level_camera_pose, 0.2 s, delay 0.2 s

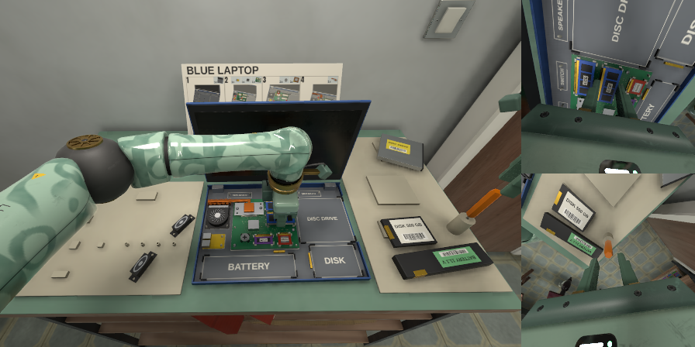R 468 327 278, 1 100 0, 54 0 84, 34. L 48 474 300, 0 100 -1, 2 -1 -100, 29. Base. Head -1 47. Camera 508, 0 73 68, 100 0 0
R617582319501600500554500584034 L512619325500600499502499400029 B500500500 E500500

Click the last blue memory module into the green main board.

L512620325500600500503500400000 E499500
